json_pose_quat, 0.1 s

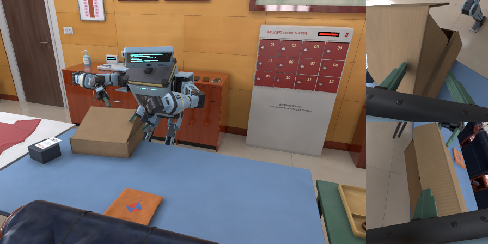R 478 -142 935, 49 68 -54, 66 12 75, 0. L 604 131 900, -15 -68 -72, -34 72 -61, 80. Base. Camera 1830 817 1536, -87 -28 -41, -32 95 1
{"right": {"position": [0.478, -0.142, 0.935], "rotation": [0.036, 0.463, 0.746, 0.477], "gripper": 0.000}, "left": {"position": [0.604, 0.131, 0.900], "rotation": [0.132, 0.133, -0.917, 0.351], "gripper": 0.080}, "base": [0.000, 0.000, 0.000]}

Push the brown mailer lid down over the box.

{"right": {"position": [0.479, -0.137, 0.933], "rotation": [0.041, 0.474, 0.740, 0.476]}, "left": {"position": [0.603, 0.131, 0.899], "rotation": [0.128, 0.131, -0.918, 0.351]}}
